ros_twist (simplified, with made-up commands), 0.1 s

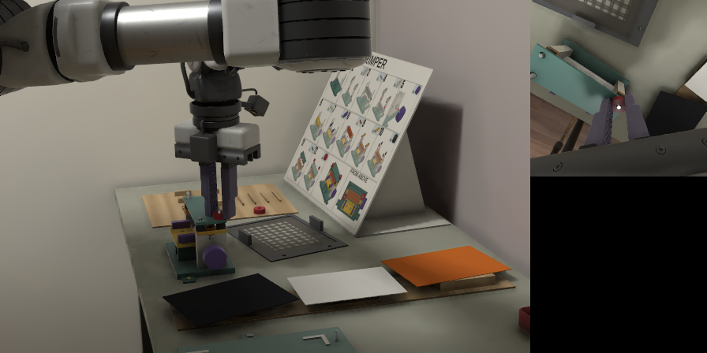R 494 222 817, 0 1 -100, 82 -58 0, 18. Base. Camera 429 -958 1191, 10 96 -27, 99 -12 -3

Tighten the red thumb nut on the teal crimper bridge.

twist: {linear: {x: 0.000, y: 0.000, z: 0.000}, angular: {x: 0.00, y: 0.00, z: 0.00}}
gripper: {position: 0.032}
cmd_vel: {linear: {x: 0.000, y: 0.000}, angular: {z: 0.00}}
